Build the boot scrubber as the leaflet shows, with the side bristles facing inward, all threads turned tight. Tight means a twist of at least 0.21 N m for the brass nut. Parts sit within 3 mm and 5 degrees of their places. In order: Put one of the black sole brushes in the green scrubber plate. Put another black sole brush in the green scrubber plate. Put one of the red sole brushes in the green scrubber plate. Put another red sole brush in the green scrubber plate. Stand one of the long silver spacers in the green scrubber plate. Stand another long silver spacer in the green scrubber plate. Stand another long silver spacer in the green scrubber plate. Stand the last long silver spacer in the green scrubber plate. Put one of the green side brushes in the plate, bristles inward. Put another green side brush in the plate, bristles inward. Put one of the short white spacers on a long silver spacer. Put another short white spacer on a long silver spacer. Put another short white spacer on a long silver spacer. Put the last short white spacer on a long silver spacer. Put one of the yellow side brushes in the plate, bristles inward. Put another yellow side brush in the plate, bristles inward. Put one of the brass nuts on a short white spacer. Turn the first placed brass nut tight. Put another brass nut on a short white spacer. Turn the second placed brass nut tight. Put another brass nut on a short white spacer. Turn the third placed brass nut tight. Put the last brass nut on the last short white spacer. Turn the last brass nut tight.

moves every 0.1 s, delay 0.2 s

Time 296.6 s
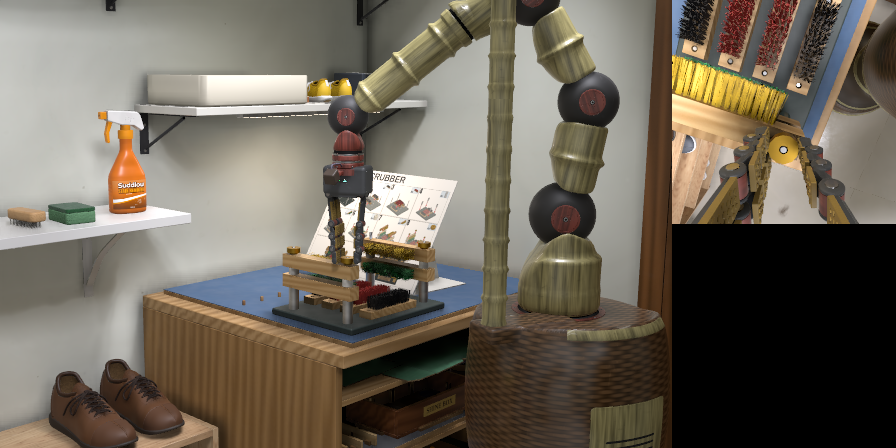C509 R506588704500600500581500441027e594462692

R502498499500548501500
R502498499500532500500
R502498499500516500500
hold
hold
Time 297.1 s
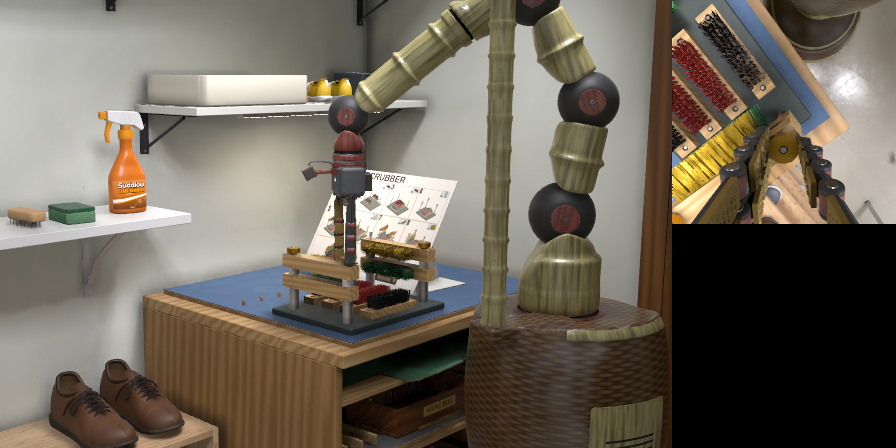C509 R506588704500600499510499401031e594461693

hold
hold
hold
hold
R502499499500485500500
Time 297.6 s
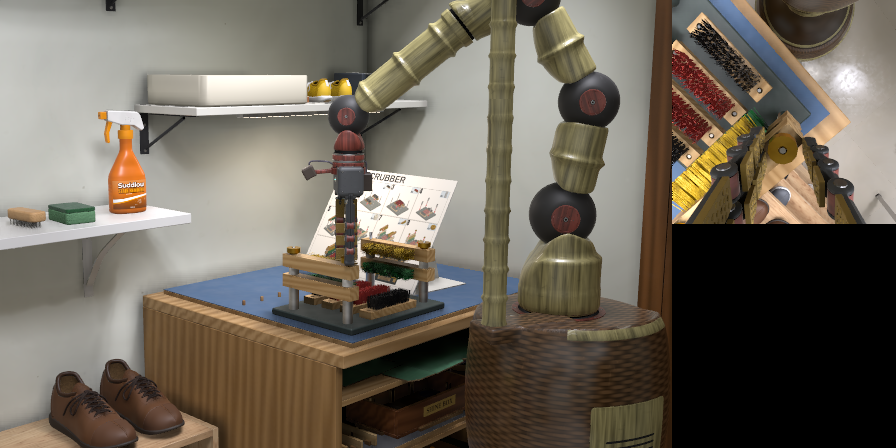C509 R506588704500600499510499400037e594461693

R502499499500469500500
R502498499500452500500
R501498500500442500500
R501498500500437500500
R501499500500436500500
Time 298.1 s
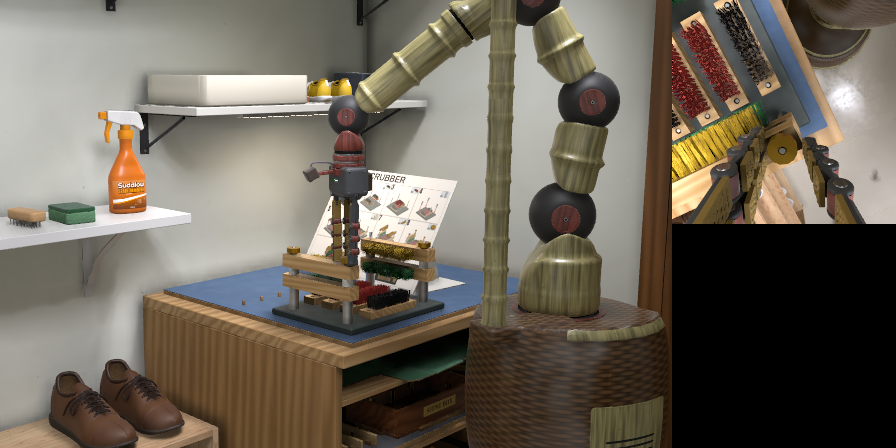C509 R507588704500600500555499416037e594461692

R502498500500436500500
R502498500500435500500
R502498499500435500500
R501499499500435500500e497503500
R501499499500436499500
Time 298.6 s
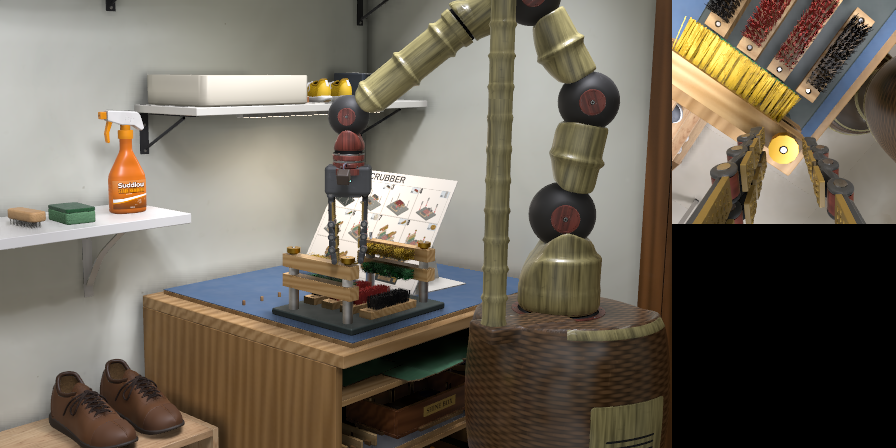C509 R507588704500600500597500523037e594461692

R501498500500436499500
R501498500500436500500
R502499500500436500500
R502499500500435500500
R501498499500435500500
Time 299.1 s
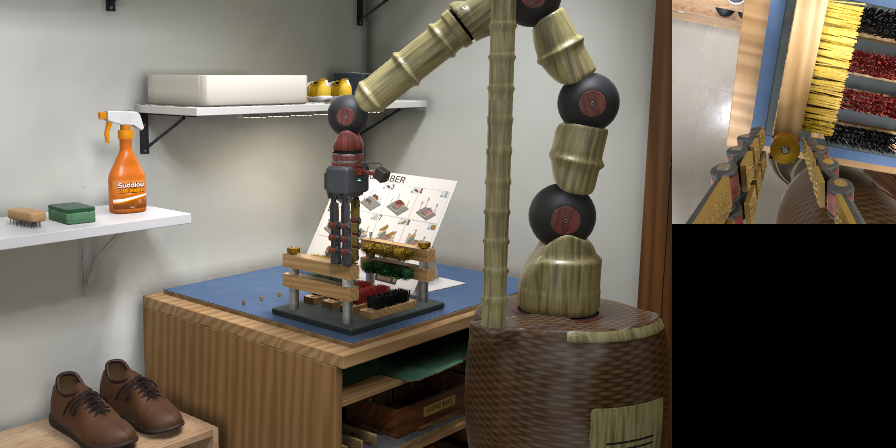C509 R506588704500600500532500595037e594462692

R501498499500435500500
R501498499500436500500
R501498500500436500500
R501499500500436500500
R501499499500435500500
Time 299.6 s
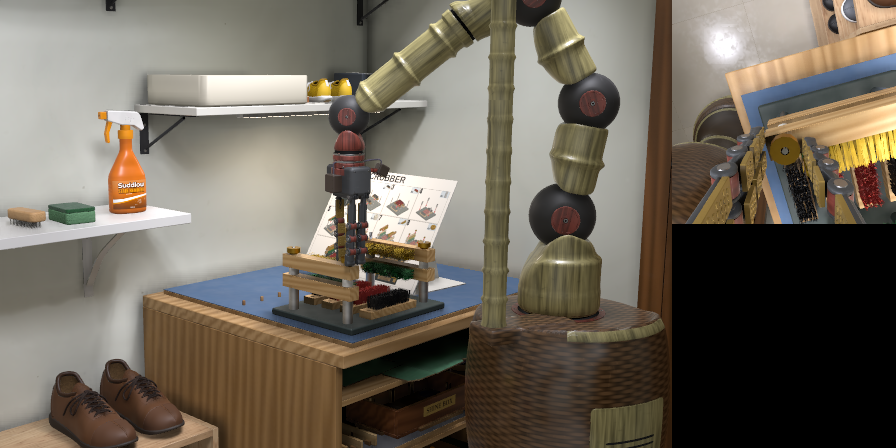C509 R506587704500600500429500570037e594462692

R501499499500435500500
R502498499500436500500
R502498499500436500500
R502498499500436500500
R501498499500438500482
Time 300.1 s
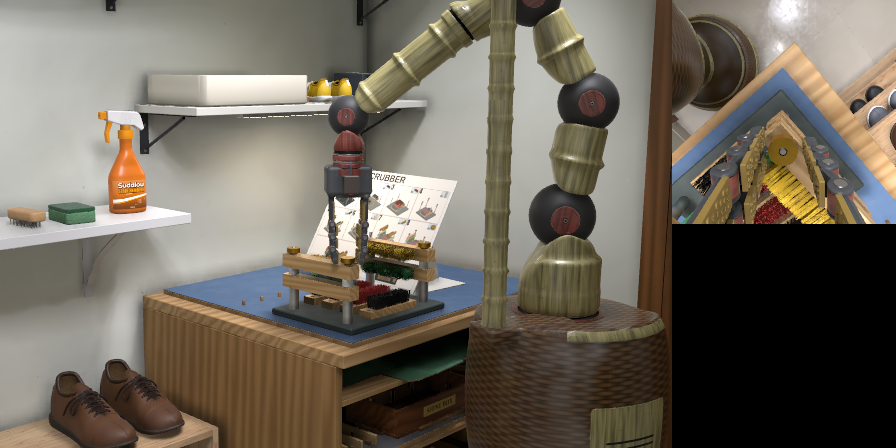C509 R506588704500600499406500467037e594462692

R501499500500451500500
R501499500500468500500
R502499500500484500500
R502498499
hold
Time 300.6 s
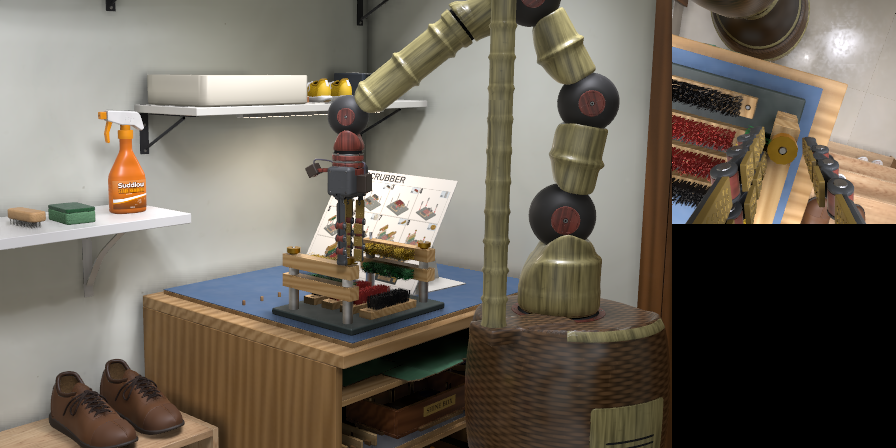C509 R506588704500600499461500408037e594462693

hold
hold
hold
R501498499501514500500
R501498499501530500500
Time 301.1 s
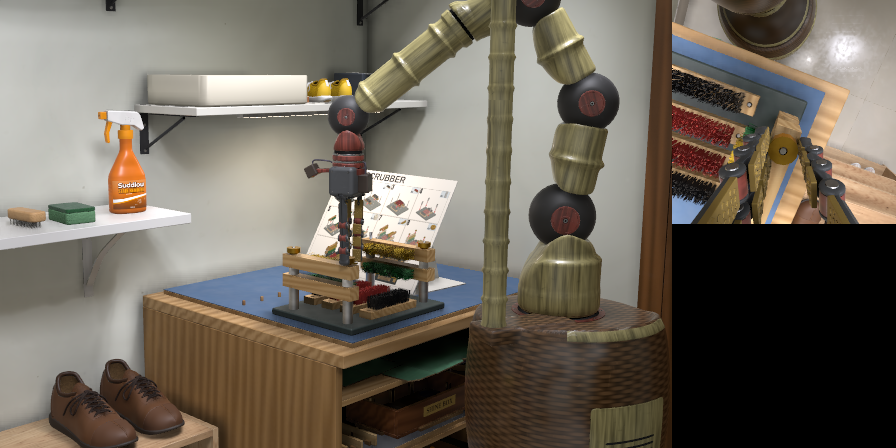C509 R506588704500600499463500407028e594462692

R501498499500545501500
R501498499500554501500
R501498499500559501500
R502498499500560500500
R502498499500560500500
